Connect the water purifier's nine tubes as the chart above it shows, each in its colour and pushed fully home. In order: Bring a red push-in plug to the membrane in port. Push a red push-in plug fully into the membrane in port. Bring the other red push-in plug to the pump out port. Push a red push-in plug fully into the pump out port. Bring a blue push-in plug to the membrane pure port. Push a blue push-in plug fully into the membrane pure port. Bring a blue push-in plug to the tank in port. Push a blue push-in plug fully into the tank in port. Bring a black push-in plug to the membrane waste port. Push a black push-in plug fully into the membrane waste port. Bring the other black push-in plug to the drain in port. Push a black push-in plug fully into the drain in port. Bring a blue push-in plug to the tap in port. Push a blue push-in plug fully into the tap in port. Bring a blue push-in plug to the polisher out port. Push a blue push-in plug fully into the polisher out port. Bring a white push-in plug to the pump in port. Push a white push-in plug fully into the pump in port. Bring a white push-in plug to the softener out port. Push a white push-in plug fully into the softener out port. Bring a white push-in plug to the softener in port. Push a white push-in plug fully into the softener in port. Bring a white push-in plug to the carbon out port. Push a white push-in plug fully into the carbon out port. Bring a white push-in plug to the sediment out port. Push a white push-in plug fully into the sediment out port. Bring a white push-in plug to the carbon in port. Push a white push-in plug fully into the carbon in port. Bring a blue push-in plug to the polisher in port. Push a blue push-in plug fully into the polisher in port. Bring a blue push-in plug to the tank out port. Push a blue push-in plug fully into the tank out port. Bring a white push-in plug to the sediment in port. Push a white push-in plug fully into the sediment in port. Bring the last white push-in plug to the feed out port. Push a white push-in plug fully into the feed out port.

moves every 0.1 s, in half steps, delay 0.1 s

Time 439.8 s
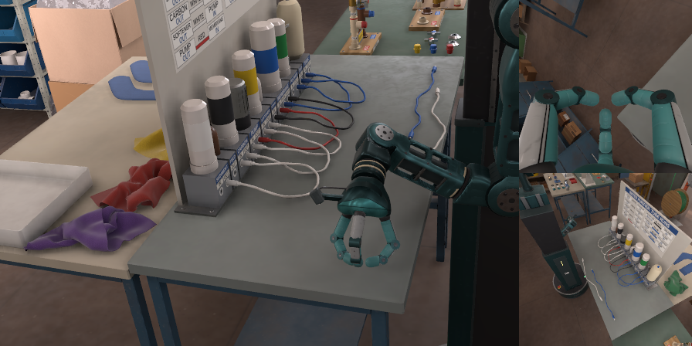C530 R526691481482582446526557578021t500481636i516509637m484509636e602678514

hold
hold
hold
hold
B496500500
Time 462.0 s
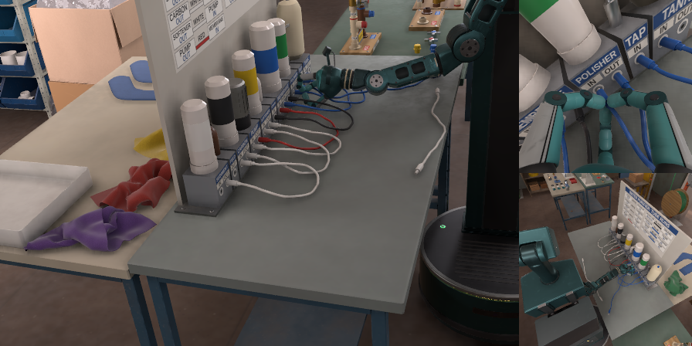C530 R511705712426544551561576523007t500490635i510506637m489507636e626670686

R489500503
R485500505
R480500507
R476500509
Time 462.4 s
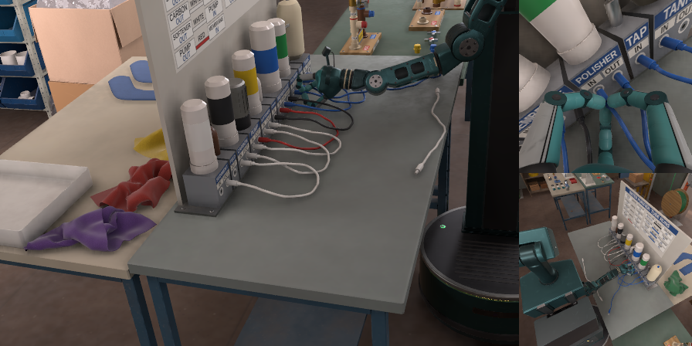C530 R511705712426544551561576523007t500490635i510506636m488507636e625670686

R473498510
R473498510
hold
hold
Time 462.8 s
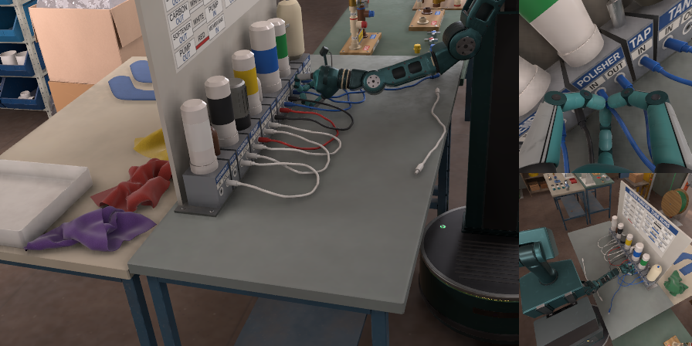C530 R509705713426544551561576523007t500491634i511506635m488507635e623669686

R503494502500502500500i494496498
R524486498501502498500t500498501i497498499m502499499
R544470496506496494500t500493502i504502500m498501500
R558448500514490492500t500490502i507504500m496502499
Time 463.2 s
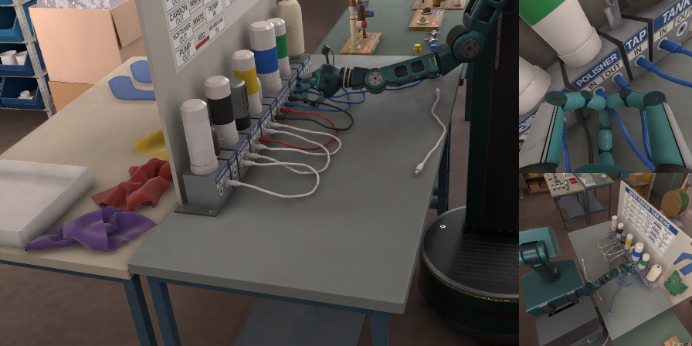C530 R512704713427545552563575523006t500490635i509505636m488507637e627670686

R554434518530478485500m496503500
R536438538544468477500
R523456551552466471500
R518474552553468469500
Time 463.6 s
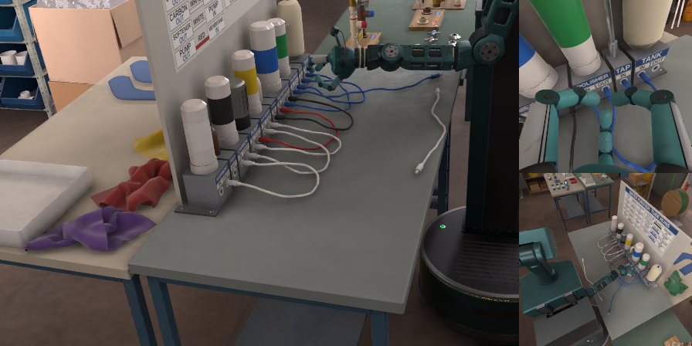C530 R522691718424542550565557550020t500481636i516509636m484509637e641675688

R520488552554468467500
R528494551553468466500
R530500551552468468500
R529506552552468468500
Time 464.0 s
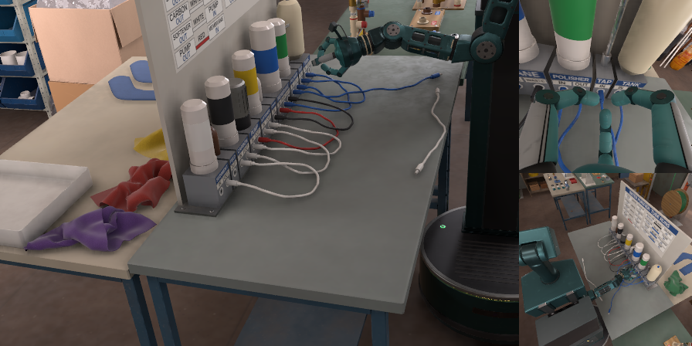C530 R527689729423541548558516580021t500481636i516509636m483510637e643675692

R528512554553468466500
R529512552551468465500
R534512553550466467500
R537510555550466467500
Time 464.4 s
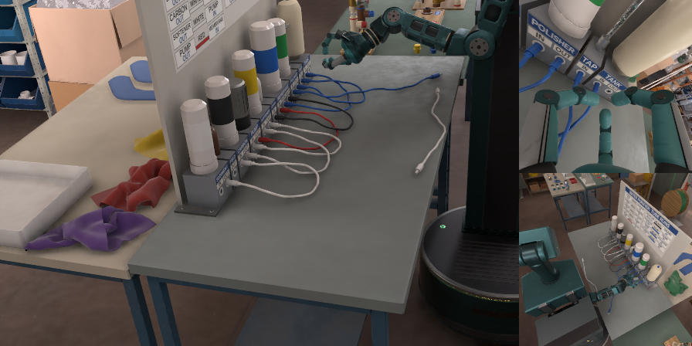C530 R533691740421542545536471589021t500481636i516509636m483510637e642675697

R539508556548466466500
R539508556549466464500
R538506557549466464500
R540504559548466463500
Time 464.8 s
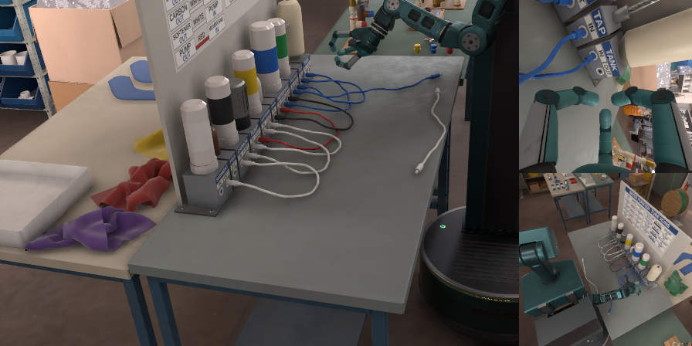C530 R542693752421545541502435576021t500481636i516509636m483510637e639673702

R542502558546466462500
R545502557544464461500
R546502555543464458500
R550502553542464457500
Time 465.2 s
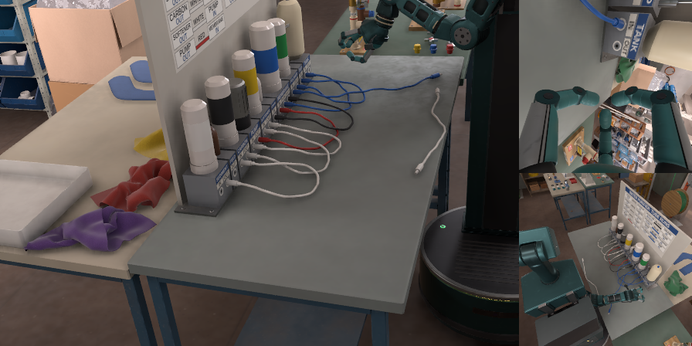C530 R551694764424554536464419546021t500481636i516509636m483510637e636670709

R553506548538464455500
R557508545537464454500
R561510539534464450500
R566512534529464447500
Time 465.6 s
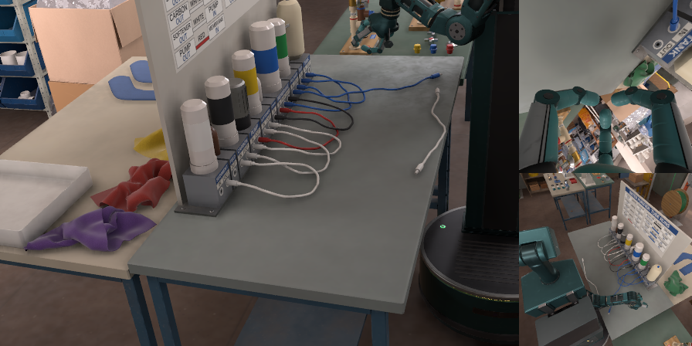C530 R562695773432566534435426514021t500481636i516509636m483510637e633668713

R570514528524466444500
R573514522520466442500
R575514514518468439500
R577512508515470436500
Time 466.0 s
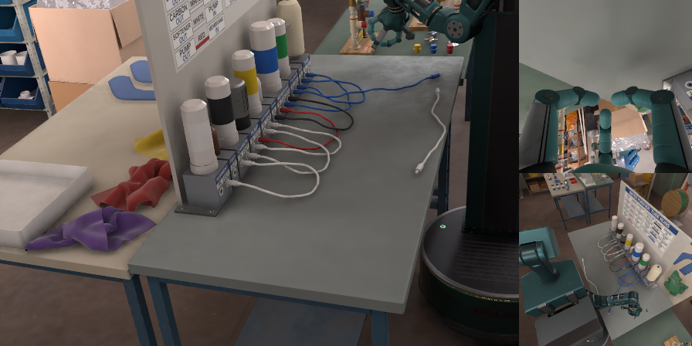C530 R577698779454583532411457482021t500481636i516509636m483510637e632667715

R579510500510474436500
R582506495507476434500
R582504491505478433500
R584504485503482432500
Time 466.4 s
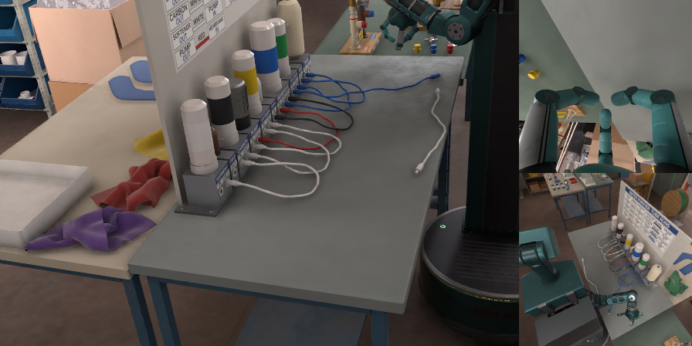C530 R598700780494594532408508460021t500481636i516509636m483510637e632668713

R581504478501484431500
R576502478501486436500
R562500481501488447500
R546500485500492461500
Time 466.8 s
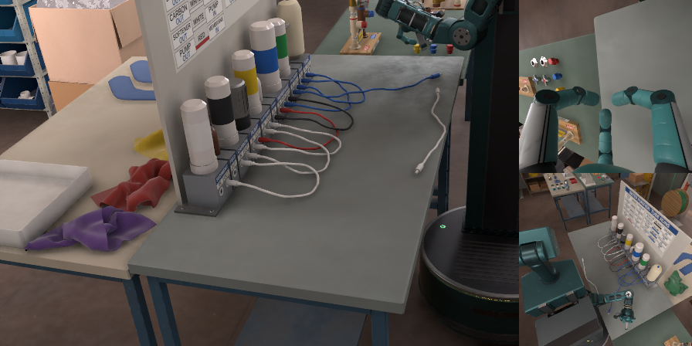C530 R614701776531589534425544452021t500481636i516509636m483510637e634670708

R524500491499496478500
hold
R500502500501500498500
R500502500
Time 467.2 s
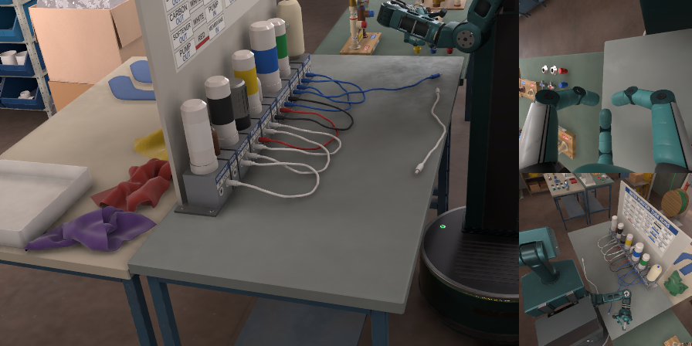C530 R621700774545582535436557449021t500481636i516509636m483510637e636671705

hold
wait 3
R500502500
hold
hold
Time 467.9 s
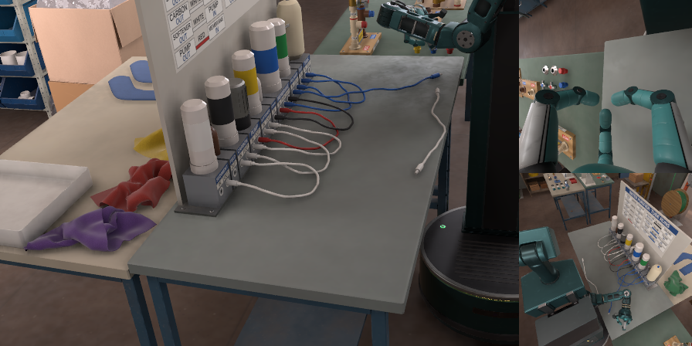C530 R621701774545582536436558449021t500481636i516509636m483510637e636671705

hold
B504500499
B514500498
B529500496
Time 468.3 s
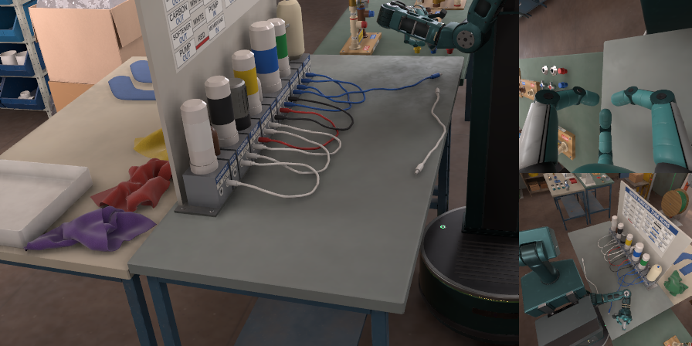C530 R621701773545582535436557449021t500481636i516509636m483510637e636671705

B543500494
B554500493
B558500492
B557500492
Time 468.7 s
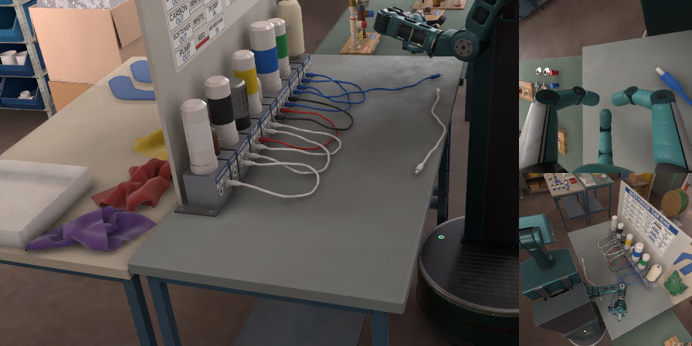C530 R617701759546582535435557450021t500481636i516509636m483510637e631671689

B552499492
B542500493
B529500497
B513500499
